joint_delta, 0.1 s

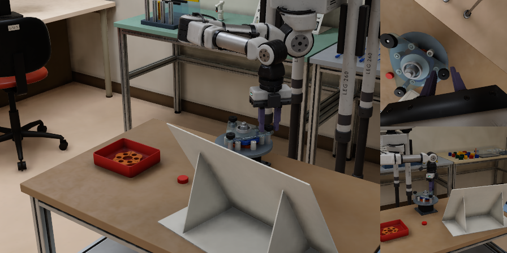R joints 48 99 -84 125 -79 90 32, 617 101 918, 0 0 -100, -70 71 0, 33. Torso joints 598. Base. Camera 2000 778 1591, -75 -52 -40, -56 83 -1

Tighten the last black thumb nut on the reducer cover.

R498481510501489519189500 B500500500
